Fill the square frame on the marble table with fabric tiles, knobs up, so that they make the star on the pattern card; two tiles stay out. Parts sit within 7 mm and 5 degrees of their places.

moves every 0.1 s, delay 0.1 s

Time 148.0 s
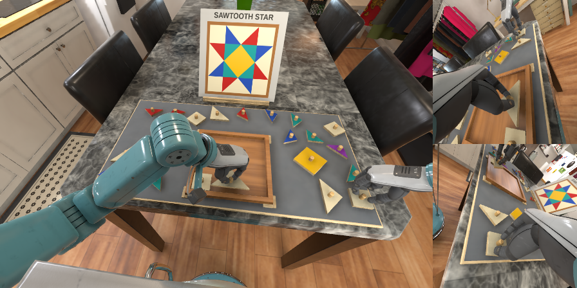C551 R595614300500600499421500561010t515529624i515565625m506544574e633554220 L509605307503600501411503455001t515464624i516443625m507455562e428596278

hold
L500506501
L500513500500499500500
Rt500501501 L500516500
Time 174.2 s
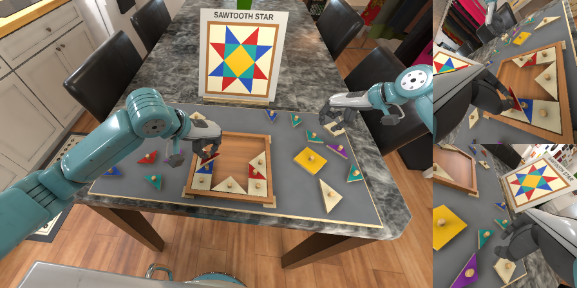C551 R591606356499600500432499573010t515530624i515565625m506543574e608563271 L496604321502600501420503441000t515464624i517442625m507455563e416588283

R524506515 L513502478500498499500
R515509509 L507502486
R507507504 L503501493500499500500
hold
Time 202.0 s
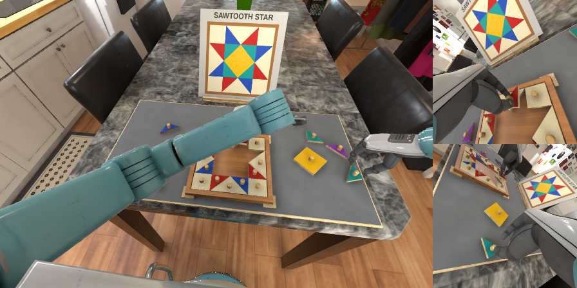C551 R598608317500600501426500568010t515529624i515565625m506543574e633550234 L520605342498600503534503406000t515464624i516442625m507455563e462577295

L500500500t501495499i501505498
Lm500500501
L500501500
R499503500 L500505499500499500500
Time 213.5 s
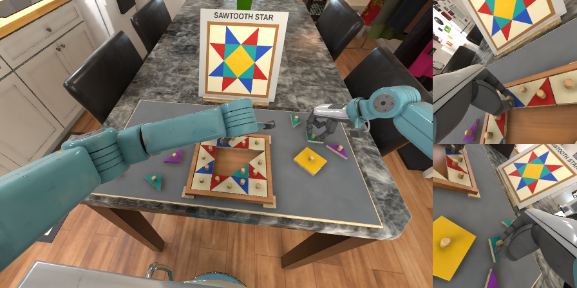C551 R579614352500600500446500584005t515532624i515561626m506544574e614565265 L504612345499600502538503408002t516466624i516443625m507455563e443573302

Rt500503500 Lt500502500i500498500
Rt500501500i500498499 Lt500502500i500498500
Rt501504499i501494498 Lt500503500
Rt501509497i501490496m500500497 Li500498500
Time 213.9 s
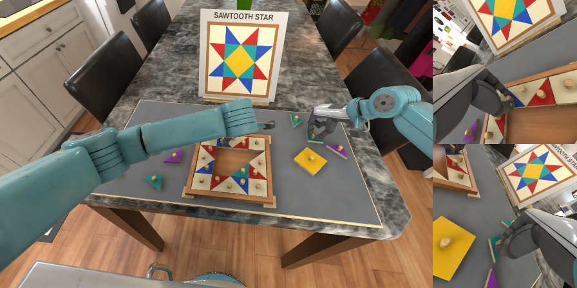C551 R579614352500600500446500584002t515533624i516558626m506544574e614565265 L504612345499600502538503408005t515468624i516440625m507455563e443573302

Rt501513496i502487496
Rm500500497
R500498500i502487495m500500497 L500499500
R500490500t501508498i501492497m500500497 L500494500
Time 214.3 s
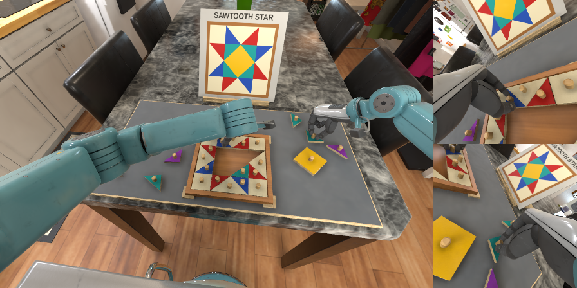C551 R579614352500600500446500584000t515534624i516556626m506544571e614565265 L504612345499600502538503408007t515470624i516439625m507455563e443573302

R499482500t501505498i501495498m500500497 L499489500i499498500m500501503
R495479498m500500497e505489501 L495486499500502500500m500502504
R489481496m500500497 L489487497500506500500i499497500m500501507
R479487492m500500497 L478492494500512500500t500501501
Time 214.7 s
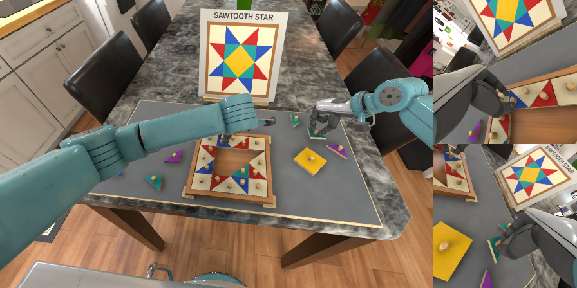C551 R578607352500600500446500584001t515534624i516556625m506544567e615561265 L503608345499600503536503407008t515470624i515437625m507457566e440571303

R469494487 L468496490499517501500
R461498484500499500500 L459498487499521501500m500500502e440495493
R456498482t502507498i501494498 L455497486499524500500m500500502e432490487
R454499481500499501500t502509498i501492498m500500499 L453498485499525500500e430487479
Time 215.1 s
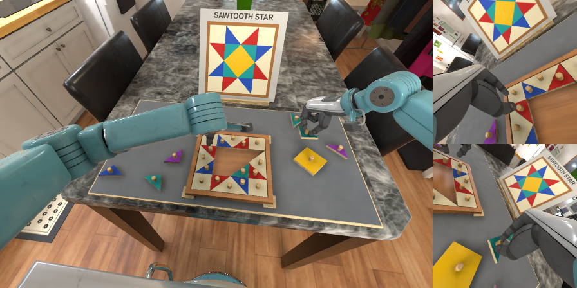C551 R564604346500600500445500584001t515534624i516556625m506544565e614562265 L489606340499600502511503401010t515471624i515435625m507457571e416569299

R454499481t502510497i501491497m500501498 L452499485499525500500m499500502e432483472
R455500482500499501500t502511497i502490496 L452500484499525501500m499500502
R454500482t502512497i502488496 L452499485499526500500m500500502
R454500482500499500500t502512496 L452500485499526500500
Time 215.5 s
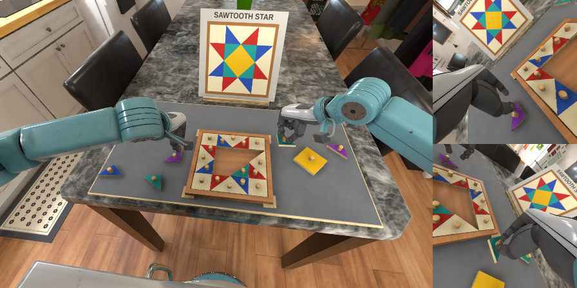C551 R545604338499600501444499583001t515534624i516556625m506545563e609566269 L469605334499600502474502403010t515471625i515435625m506457573e389561285

R454500481501499500500 L452501485499525500500
R454501481i502487495 L452502485498525500500
R455501481500499501500 L452501486498526500500
R454502481 L452502486499525500500
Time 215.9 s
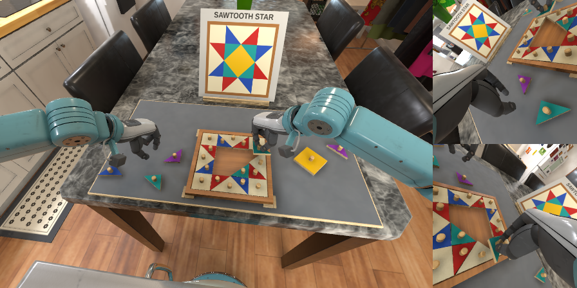C551 R526604331499600502443498582001t515535624i516556626m506545563e600571274 L449605327499600501441500420010t515471625i515435625m507457574e372547266

R455502482500499500500t501508498i501492497 L453502486499524500500
R459503484501499500500t501505499i501496499 L457503488499522500500
R466503487m500500501 L464503490500520499500
R476503490 L474506493500515499500
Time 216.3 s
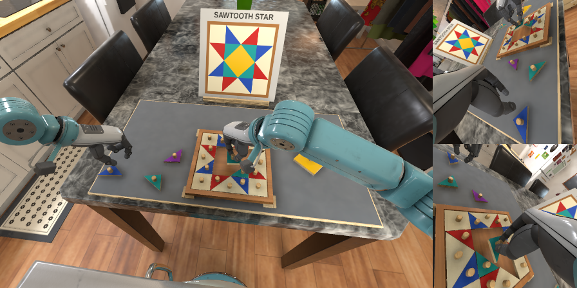C551 R508605323499600502442497582002t515534624i516557626m506545563e588575278 L430606321500600500418500443010t515471625i515435625m507457574e367537254

R485502494i501494498m500499501e489500504 L484508495500509500500
R493501497m500499501 L493507497
L498503499
L500500500500501500500
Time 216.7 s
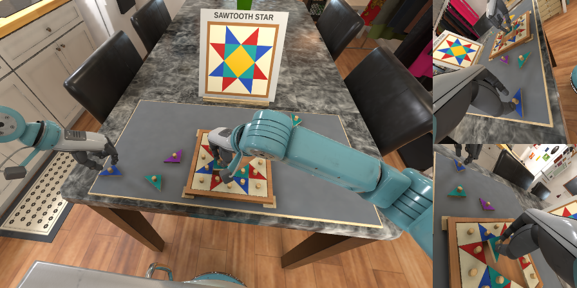C551 R502606321499600502442497582001t515534624i516557626m506544564e585575279 L424609320500600501412500453010t515471625i515435625m507457574e367537253

hold
hold
hold
R501506500500504500500 L501505500
